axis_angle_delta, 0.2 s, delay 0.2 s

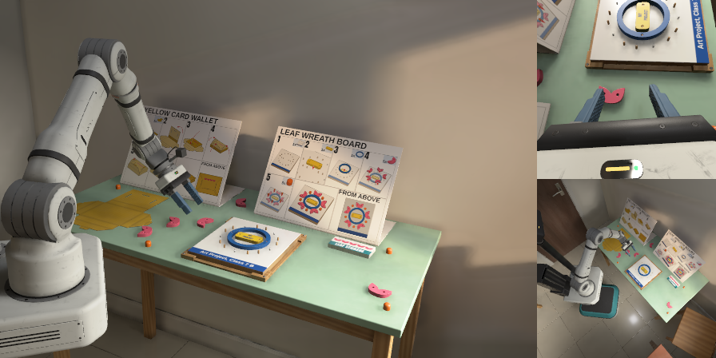R 439 404 855, 54 -39 -74, -59 -80 0, 68. Camera 174 -1041 1488, 31 89 -35, 95 -31 4

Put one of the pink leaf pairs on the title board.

position: -6.3 4.5 -1.1; rotation: 0.22 0.50 0.83 2.8
